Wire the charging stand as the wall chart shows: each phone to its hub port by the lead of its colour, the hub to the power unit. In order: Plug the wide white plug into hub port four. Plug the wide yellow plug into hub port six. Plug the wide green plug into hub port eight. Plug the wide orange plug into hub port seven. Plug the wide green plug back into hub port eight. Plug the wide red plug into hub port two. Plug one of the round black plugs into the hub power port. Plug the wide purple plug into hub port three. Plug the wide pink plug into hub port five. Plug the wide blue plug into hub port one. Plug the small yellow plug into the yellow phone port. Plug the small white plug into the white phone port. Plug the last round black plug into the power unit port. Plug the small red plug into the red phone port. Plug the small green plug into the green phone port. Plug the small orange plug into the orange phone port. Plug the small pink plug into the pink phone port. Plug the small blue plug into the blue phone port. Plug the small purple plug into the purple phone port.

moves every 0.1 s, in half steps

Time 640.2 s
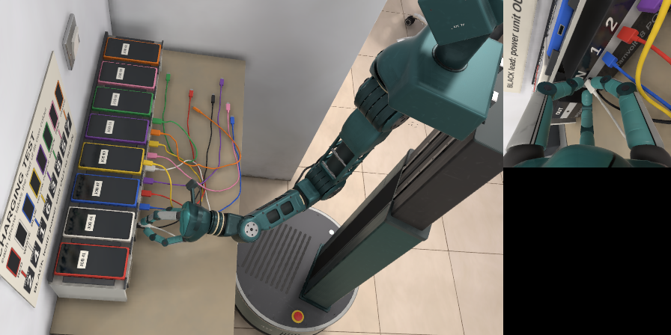C560 R481790361407537503537593499015t500485652i514508652m486508652e595782398

hold
R500502500
R500502500
R500502500
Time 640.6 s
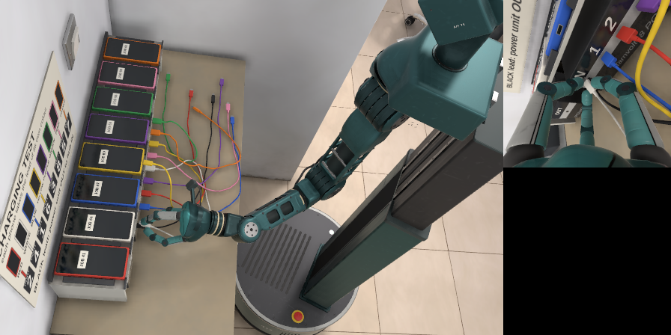C560 R481791362407537503537593499015t500485652i514508652m486508652e595782398

R500504500
hold
hold
hold
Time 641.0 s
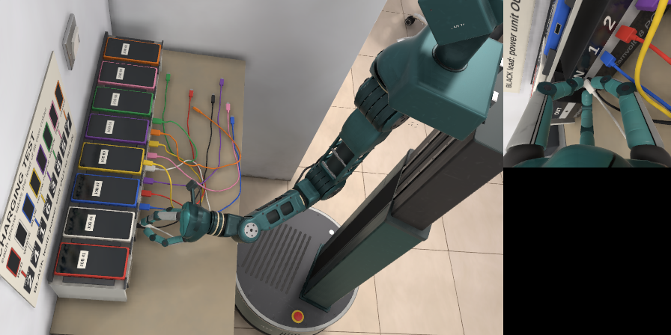C560 R481791362407537503537593499015t500485652i514508652m486508652e595782398

R500500500501500506500t500504500
R500500500500500512500t500503499i496498498m504498498
Rt500507496i490494495m510494495
R501498498t500510495i485491492m515491492
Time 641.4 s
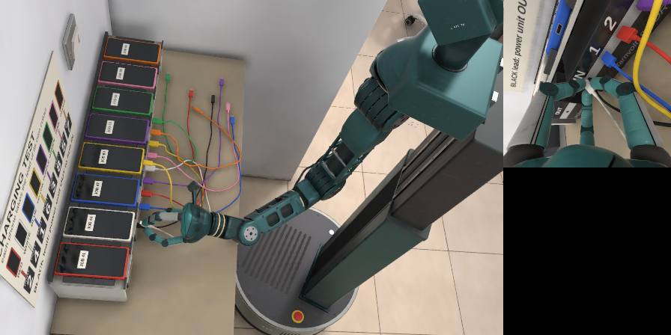C560 R481791361405532502532595499009t500490650i512507652m488507652e595782398

Rt500509495i485491491m515491491
R502496501
R502496501t500503499
R502496501
